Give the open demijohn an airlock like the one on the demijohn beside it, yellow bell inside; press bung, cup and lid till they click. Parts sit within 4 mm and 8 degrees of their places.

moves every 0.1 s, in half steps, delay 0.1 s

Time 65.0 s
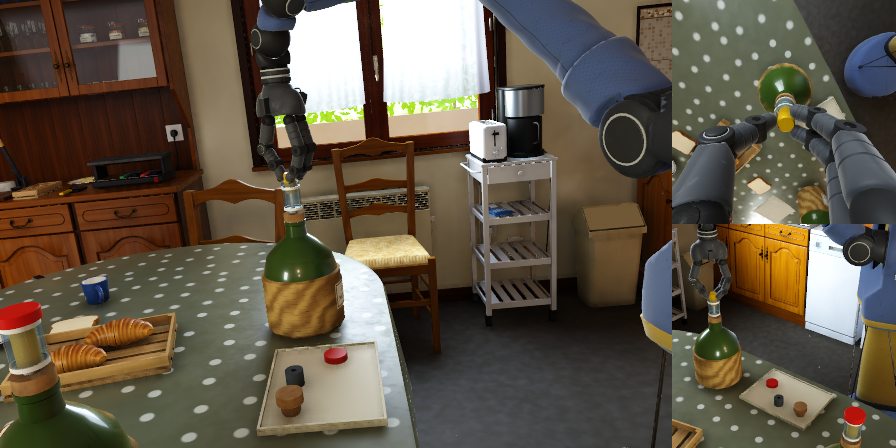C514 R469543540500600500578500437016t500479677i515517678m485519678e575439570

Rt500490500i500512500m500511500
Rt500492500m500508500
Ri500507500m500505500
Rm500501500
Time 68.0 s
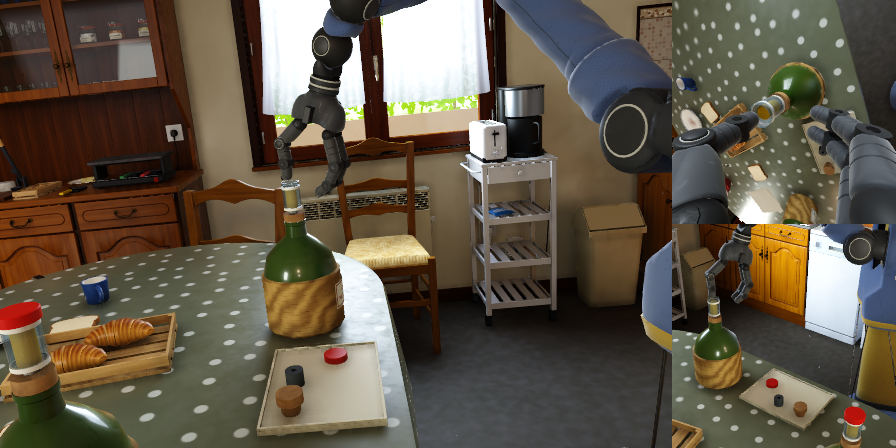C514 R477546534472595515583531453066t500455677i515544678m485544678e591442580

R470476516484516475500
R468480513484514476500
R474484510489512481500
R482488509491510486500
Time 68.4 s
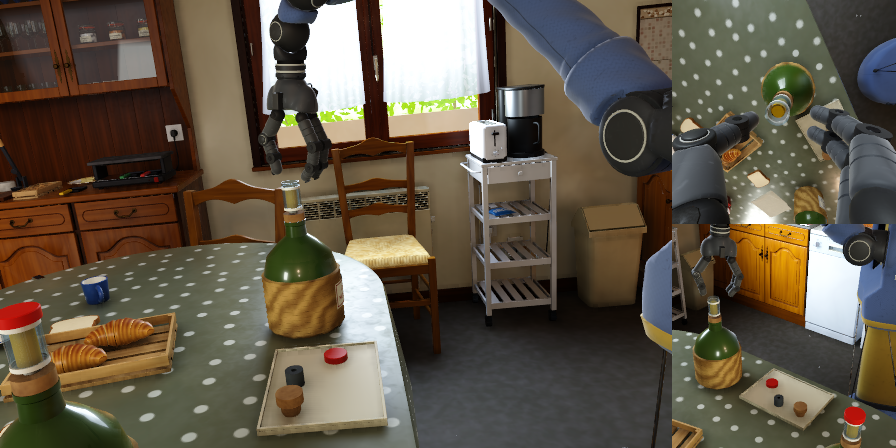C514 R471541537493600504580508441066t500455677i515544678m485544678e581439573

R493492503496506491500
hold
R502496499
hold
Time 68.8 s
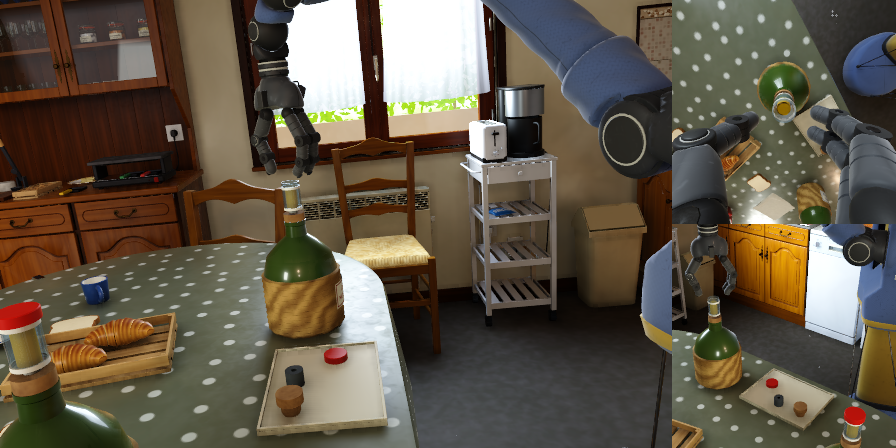C514 R468540538500600500578500437066t500455677i515544678m485544678e575438569

hold
hold
R507486488t500502500i500498500m500499500
R513476472t500505499i500496499m500496499
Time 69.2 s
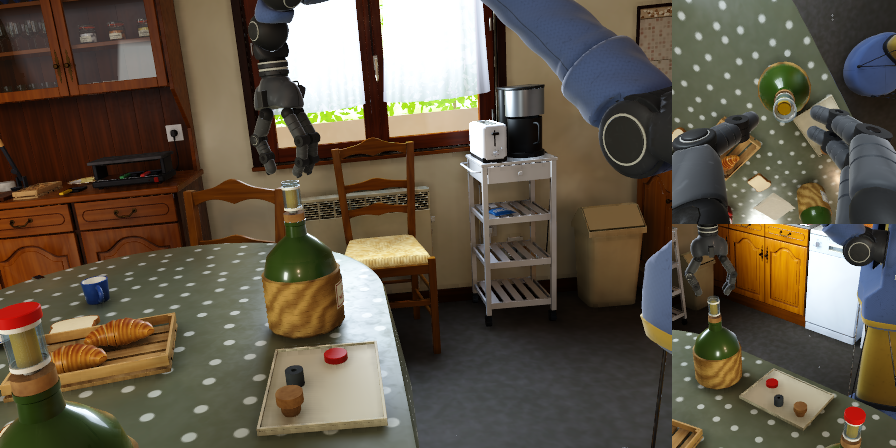C514 R468540538500600500578500437066t500455677i515544678m485544678e575438569

R522478448t500502500i500499500m500499500
R527490427t500504500i500496500m500496500
R529518420t500499500i500500501m500500501
R529546420t500499500
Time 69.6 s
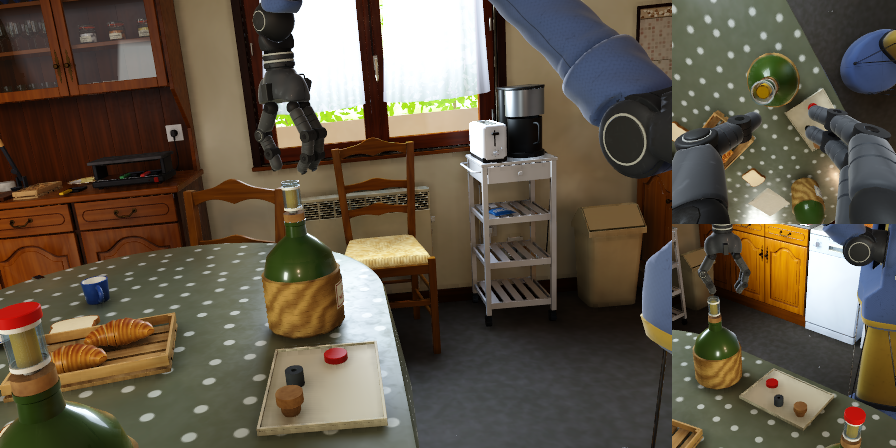C514 R473537525500600501578501437059t500459677i515540678m485541678e576435567

R527568430i500501500
R524578438
R522584443
R520588449
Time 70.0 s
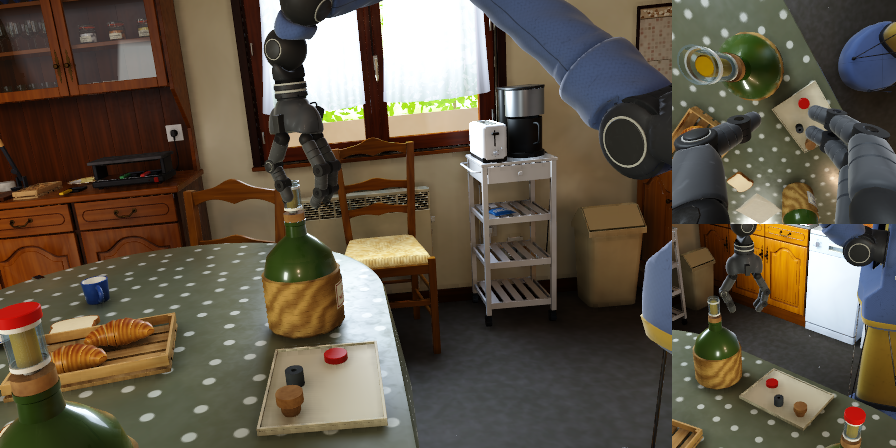C514 R478553510500600501578501437061t500458676i515541678m485541678e570440568

R518590454
R518592458
R517594461
R516596464
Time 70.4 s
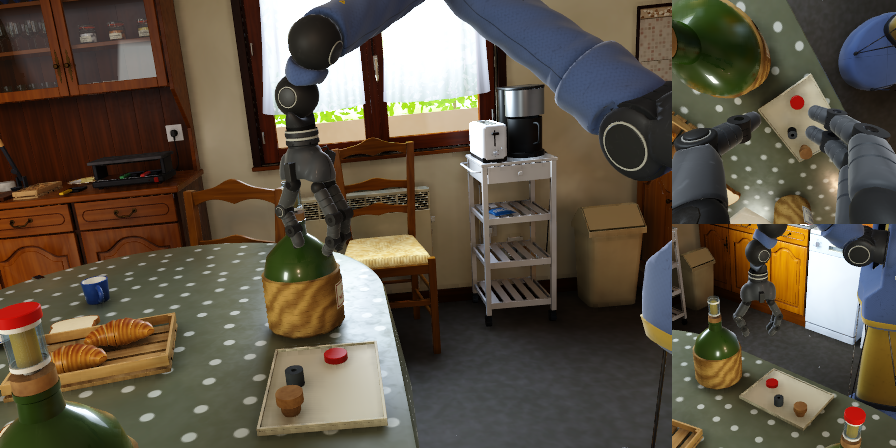C514 R481574500500600501578500437061t500458676i515541678m485541678e560447568

R513596467
R512596470
R511594473
R511590477
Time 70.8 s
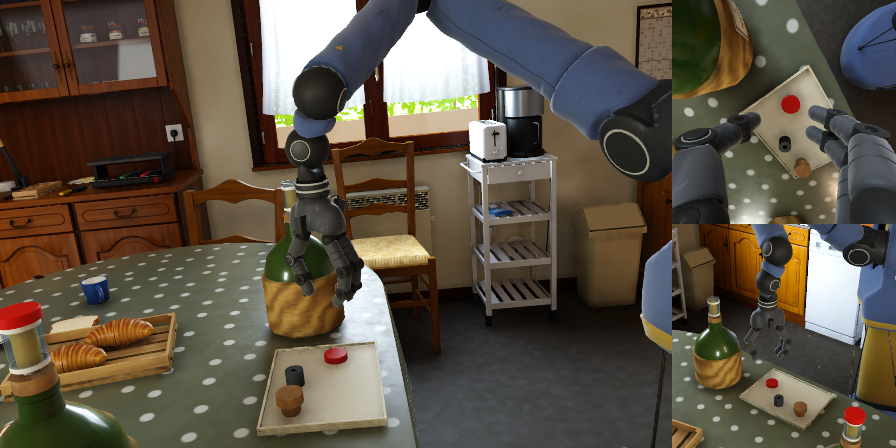C514 R483596493501600501578500437061t500458676i515541678m485541678e548455566

R508576485
R505560491
R505540496
R504524498
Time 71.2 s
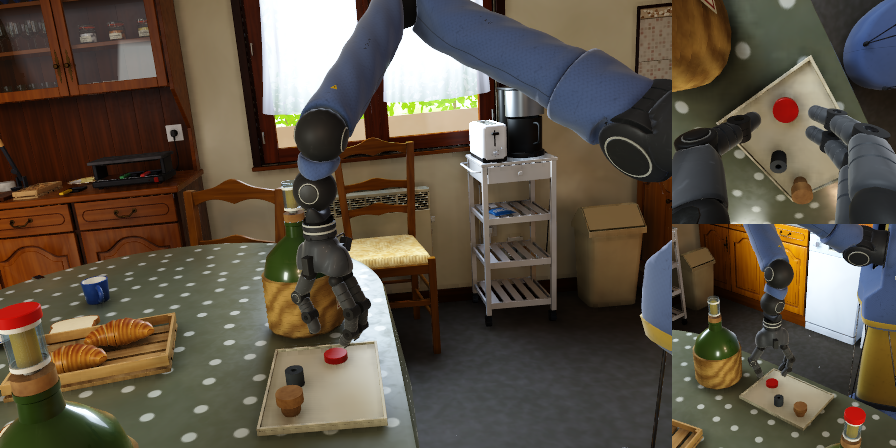C514 R484612490501600501578500437061t500458676i515541678m485541678e538462562

R502510499
hold
hold
hold
hold
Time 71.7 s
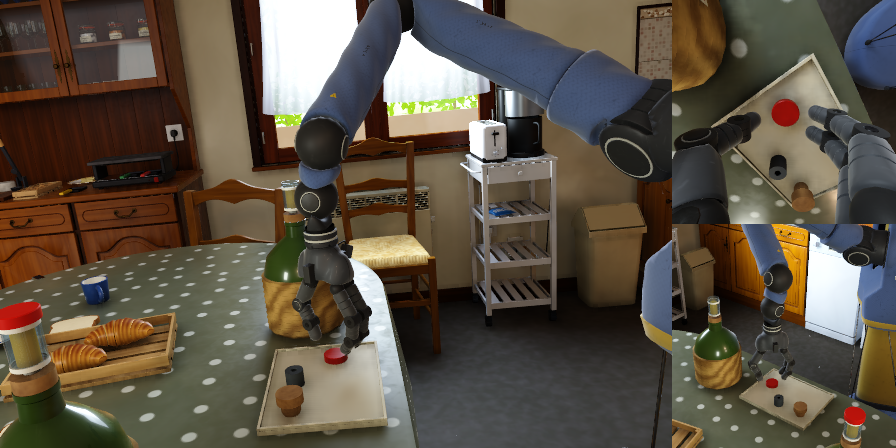C514 R484614490500600500578500437061t500458676i515541678m485541678e537464563

R502506499t500505500i500495500m500494500
R502516499
R502522499t500505500i500495500m500494500
R502526499t500505500i500495500m500494500
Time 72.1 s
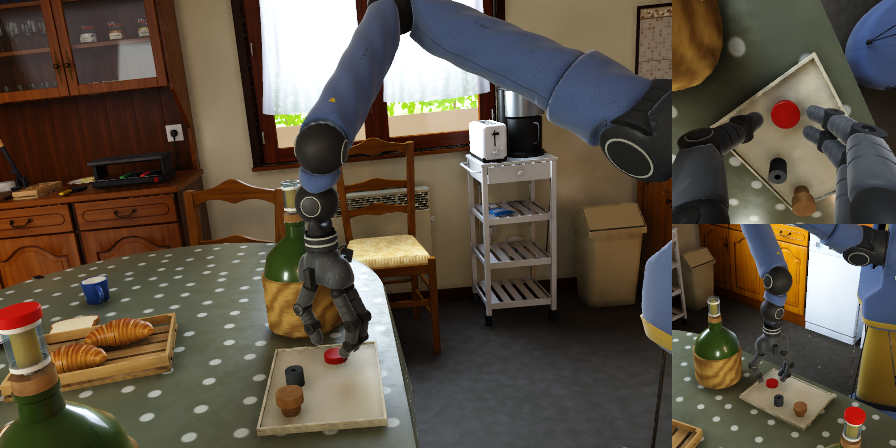C514 R484617490500600500578500437053t500462677i515537678m485537679e536465562

R502520499t500505500i500495500m500494500
R504510498t500505500i500495500m500494500
R504502498t500505500i500495500m500494500
Rt500505500i500495500
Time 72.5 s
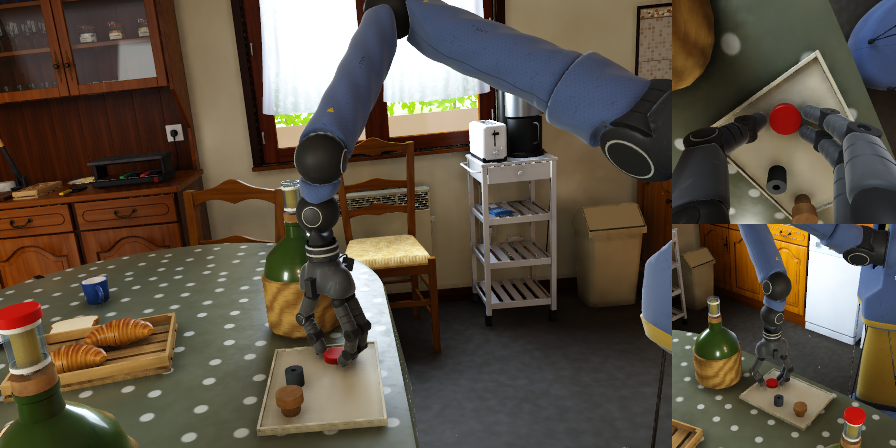C514 R484621490500600500578500437041t500468677i515532678m485531678e533467562

R500502500501500502500t500505500i500495500m500494500
Rt500499500i500499500
Rt500501499i500498499m500498499
Rt500505499i500496499m500496499
Rt500510497i500494498m500495498
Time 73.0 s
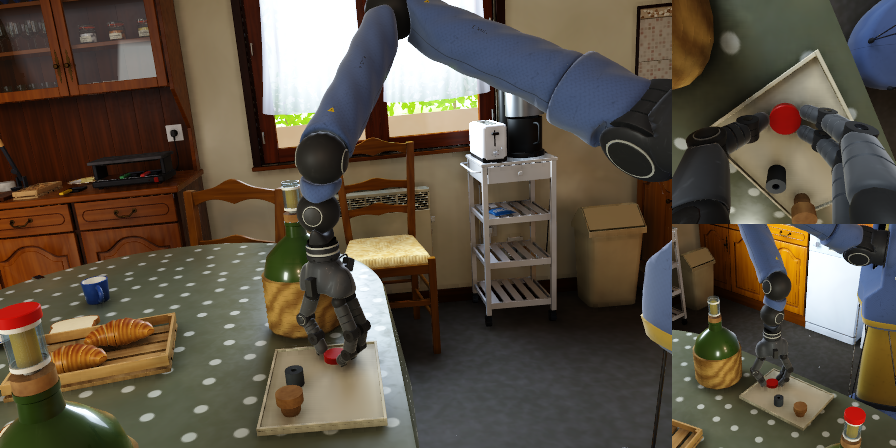C514 R484621490500600500578500437038t500469676i515529678m485529678e534468562

Rt500510497i500493498m500493498
R503498501
R503484501t500508498i500492499
R503466501
R502438504
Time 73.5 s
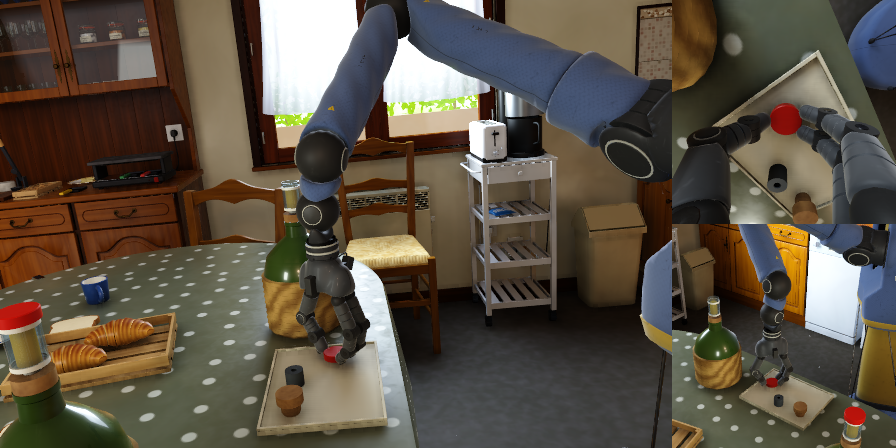C514 R484619491500600500578500437035t500471676i515529678m485529678e534467562

R499418507
R498406514
R496400520
R493398523
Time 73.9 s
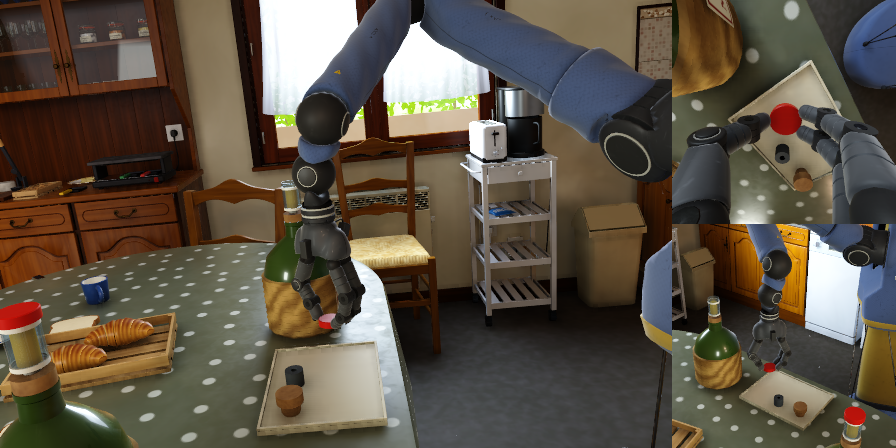C514 R484601493499600500578500437035t500471676i515529678m485528678e543460566

R492398526
R492398530
R491400533
R489402534
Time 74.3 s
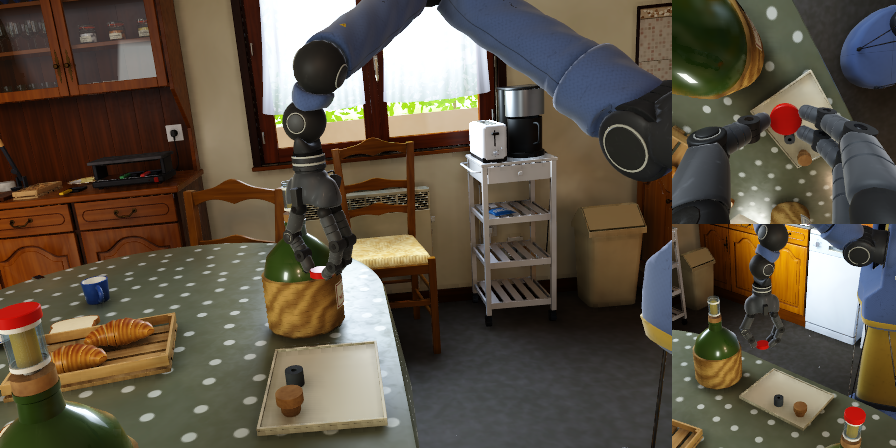C514 R482579500499600499578500437035t500471676i515529678m485528678e556452570

R488402536
R488404541
R487406544
R485408547
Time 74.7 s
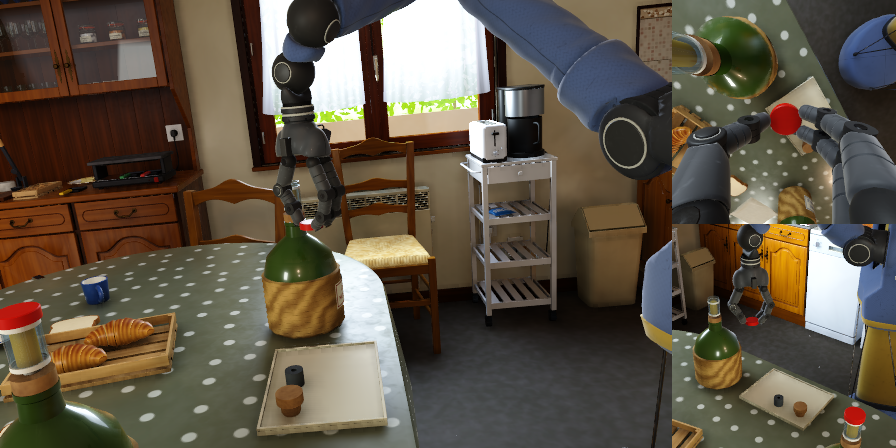C514 R479558509499600499578500437035t500471676i515528678m485528678e567444571

R485412552
R483416557
R480422565
R478436570
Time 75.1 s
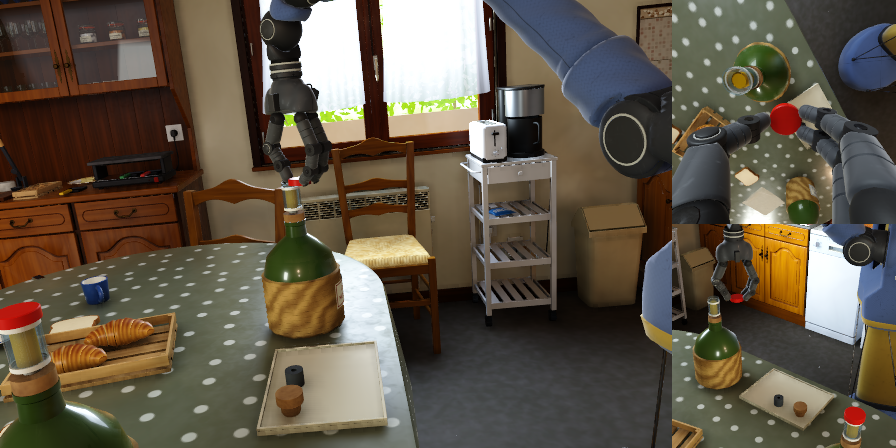C514 R475539521499600499578500437035t500471676i515528678m485528678e575437568

R477454573
R480482565
R485506552e496486482
R494516529e496488482
